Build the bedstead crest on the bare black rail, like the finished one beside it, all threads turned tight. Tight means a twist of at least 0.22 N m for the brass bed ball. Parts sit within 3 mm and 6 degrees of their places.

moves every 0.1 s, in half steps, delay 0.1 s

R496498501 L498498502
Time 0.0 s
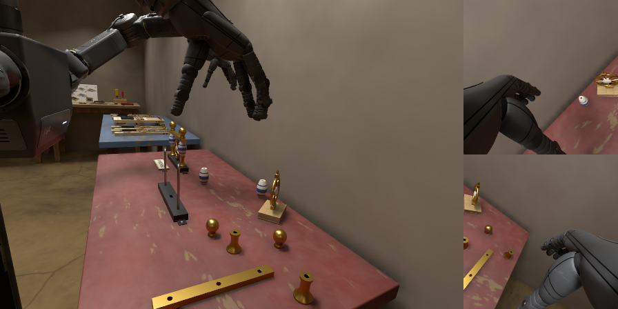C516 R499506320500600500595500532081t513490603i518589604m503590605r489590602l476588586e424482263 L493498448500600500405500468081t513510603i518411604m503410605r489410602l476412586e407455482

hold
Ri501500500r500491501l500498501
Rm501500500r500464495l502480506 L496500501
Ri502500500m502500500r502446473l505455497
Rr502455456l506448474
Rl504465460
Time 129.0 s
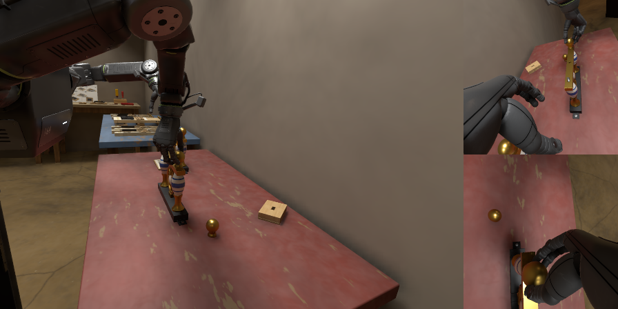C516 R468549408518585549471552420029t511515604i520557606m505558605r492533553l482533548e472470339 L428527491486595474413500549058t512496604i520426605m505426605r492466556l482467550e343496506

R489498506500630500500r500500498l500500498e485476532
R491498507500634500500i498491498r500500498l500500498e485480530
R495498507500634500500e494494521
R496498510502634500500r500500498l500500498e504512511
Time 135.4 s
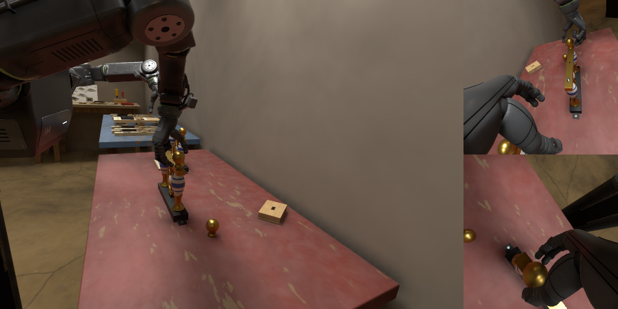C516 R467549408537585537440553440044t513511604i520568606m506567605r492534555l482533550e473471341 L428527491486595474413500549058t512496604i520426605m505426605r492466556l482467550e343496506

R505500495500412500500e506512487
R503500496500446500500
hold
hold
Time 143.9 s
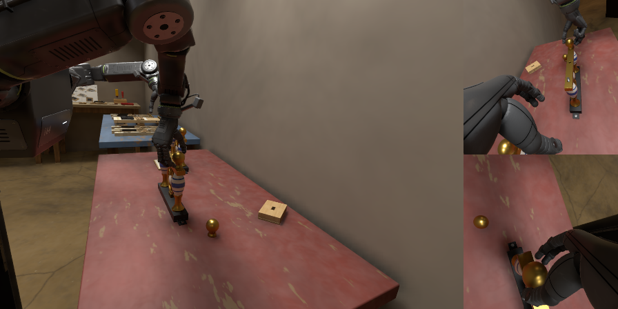C516 R468549408528585544455552428044t512511604i520567606m505568606r492534555l482533550e473471340 L428527491486595474413500549058t512496604i520426605m505426605r492466556l482467550e343496506

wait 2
Rt500505500i500495500m500494500
hold
Rt500505500i500495500
Rt501500500i500494500m500494500
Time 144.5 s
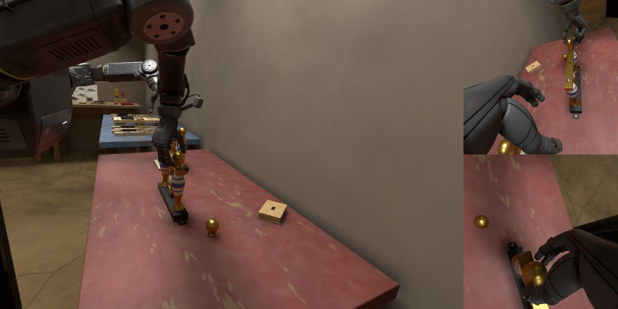C516 R468549408528585544455552428038t512514605i520564606m505564606r492534555l482533550e473471340 L428527491486595474413500549058t512496604i520426605m505426605r492466556l482467550e343496506

Rt500499500i500494500m500494500
Ri500494500m500494500
Rt500501500i500498500m500499500
R498500498500504500500t501509499i499495499m500496498
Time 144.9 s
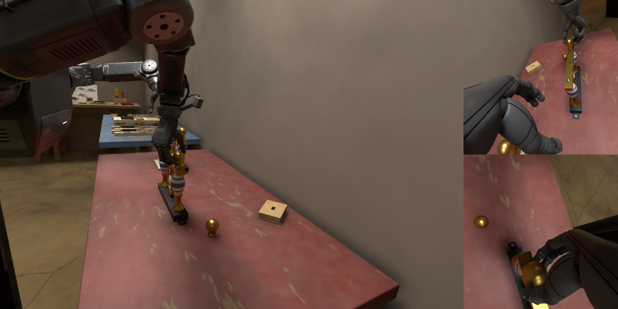C516 R468549408528585544455552428033t512513605i520558606m505558606r492534555l482533550e473471340 L428527491486595474413500549058t512496604i520426605m505426605r492466556l482467550e343496506

R498500500500522500500t501518497i499492498m500492497r500500498l501500498
R496500501500546500500t502523494i498489496m500489495
R493498503500578500500t502521495m500490496r500500498e493486519
R491498505500604500500t503522495i498488497m500488496r500500498l501500498
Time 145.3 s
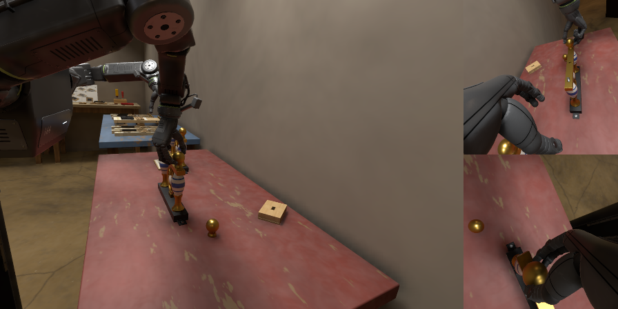C516 R468549408535585539444552436029t511516604i520557605m505557605r492534553l482533548e473471341 L428527491486595474413500549058t512496604i520426605m505426605r492466556l482467550e343496506

R493498507500620500500r500500498e485478528
R494498509500626500500r500500498l500500498e488482526
R496498510500628500500e495496517
R498498510500628500500i498488496r500500498l500500498e503508509
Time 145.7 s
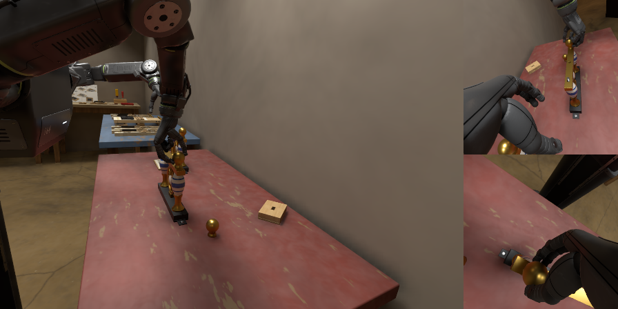C516 R467549409552585507416552487029t511516604i520557606m506557606r492534551l483533546e471467345 L428527491486595474413500549058t512496604i520426605m505426605r492466556l482467550e343496506

R501498508500628500500e505512505
R503498507502628500500e508516499
R505498507502628498500t504522494r500501498l500501499
R507498505500628498500e502504498
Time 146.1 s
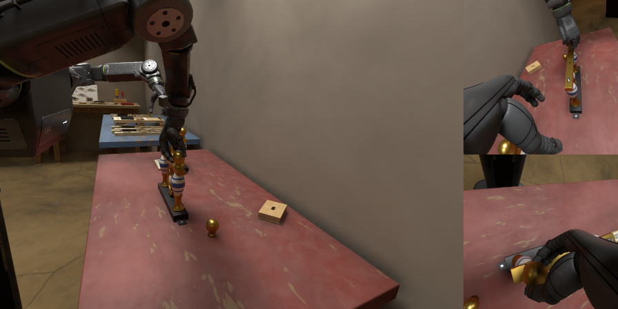C516 R467549409542585469430552548029t511516604i520557605m506557606r492534549l482533545e471469346 L428527491486595474413500549058t512496604i520426605m505426605r492466556l482467550e343496506

R510498504500628500500e500500498
R510498502500628500500e494490497
R510498500500628500500t505522495r500501499l500501499e495488495
R511498498500628498500e495488493
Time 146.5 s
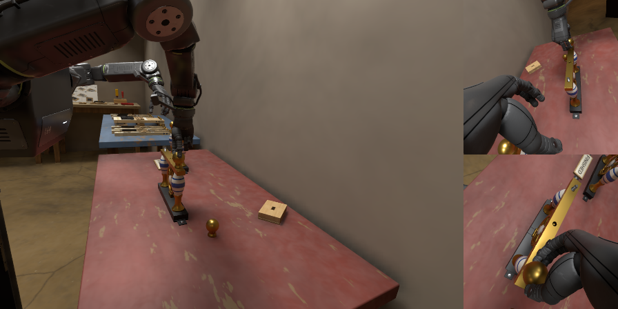C516 R468549410510585448483553583028t512516604i520557606m506557606r492535548l482534544e471469346 L428527491486595474413500549058t512496604i520426605m505426605r492466556l482467550e343496506

R509498493500628498500e491480494
R510498491500628498500e487474496
R508498489500628500500e491480490
R506498487500630500500
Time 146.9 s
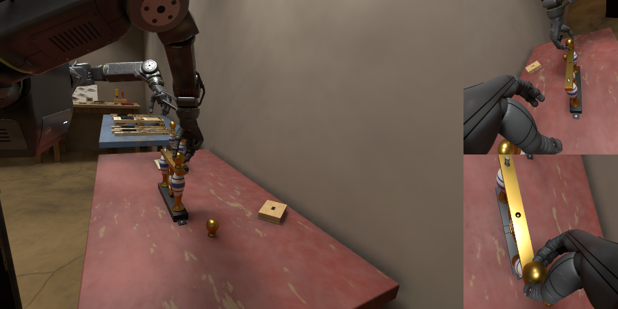C516 R469549410472585456545553572028t513516605i520557605m506557606r492536547l482535543e470465345 L428527491486595474413500549058t512496604i520426605m505426605r492466556l482467550e343496506

R504498487500630500500
R502498486500626498500e489482494
R500498488500606498500
R500498488500584500500e497496493
